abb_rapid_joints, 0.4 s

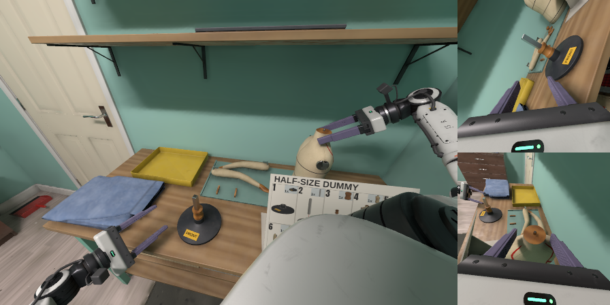R joints 112 124 -80 70 -61 92 -64, 231 -701 325, 78 23 -58, 28 -96 -1, 90. L joints 47 12 -69 53 -33 41 -159, 549 -133 85, 16 -98 -15, -61 2 -79, 75. Torso joints 385. Base. Head -47 33. Camera 131 -65 594, 57 -61 -55, -73 -68 0
T_ROB_R: MoveAbsJ [112.5,124.2,-80.0,70.3,-60.8,92.0,-64.0], vmax, fine, tool0;
T_ROB_R: g_MoveTo 90.2;
T_ROB_L: MoveAbsJ [47.0,12.0,-69.0,53.4,-33.4,40.9,-159.1], vmax, fine, tool0;
T_ROB_L: g_MoveTo 75.2;
Set_torso [384.9];
Set_base [0.0,0.0,0.0];
Set_head [-46.9,33.3];

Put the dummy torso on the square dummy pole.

T_ROB_R: g_MoveTo 49.0;
